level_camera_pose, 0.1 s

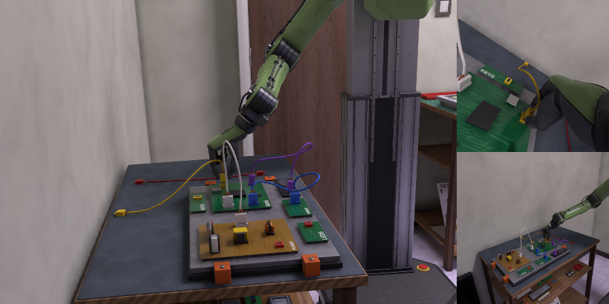R -38 422 1283, -6 100 -3, -100 -6 -2, 7, tips 15 30 125, 17 58 126, 6 45 62, -10 43 56. Base. Camera 1271, -1 27 96, 100 5 0
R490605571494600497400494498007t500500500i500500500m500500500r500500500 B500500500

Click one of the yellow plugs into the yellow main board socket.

R490606571494600496400494498000t502516495i502482494
